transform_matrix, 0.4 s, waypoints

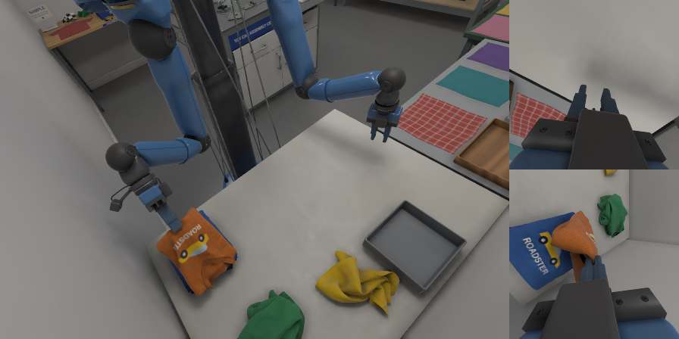R 371 -450 219, 67 1 -74, 74 0 67, 5. L 499 282 102, 8 0 -100, -94 -34 -8, 30. Base. Camera 790 -385 796, -56 28 -78, 61 78 -16
right matrix: -0.003 0.744 0.668 0.371 1.000 -0.002 0.007 -0.450 0.006 0.668 -0.744 0.219; gripper: 0.005
left matrix: 0.340 -0.937 0.083 0.499 -0.940 -0.341 0.003 0.282 0.025 -0.079 -0.997 0.102; gripper: 0.030
base: 0.000 0.000 0.000

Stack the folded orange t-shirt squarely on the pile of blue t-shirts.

right matrix: -0.002 0.894 0.447 0.302 1.000 0.000 0.005 -0.450 0.005 0.447 -0.894 0.127; gripper: 0.006
left matrix: 0.340 -0.937 0.083 0.499 -0.940 -0.341 0.003 0.281 0.025 -0.079 -0.997 0.102
